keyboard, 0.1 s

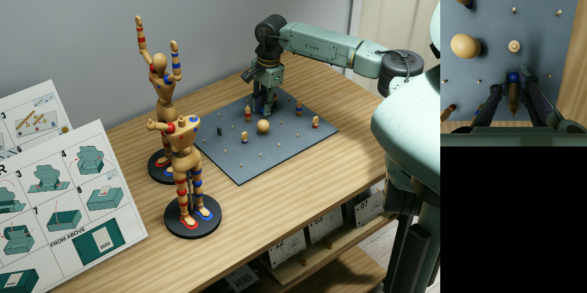R 76 1028 1324, -9 99 -6, -58 0 82, 20. Base. Camera 1058, -3 66 75, 100 5 0

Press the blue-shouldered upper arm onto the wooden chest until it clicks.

> r9 x20
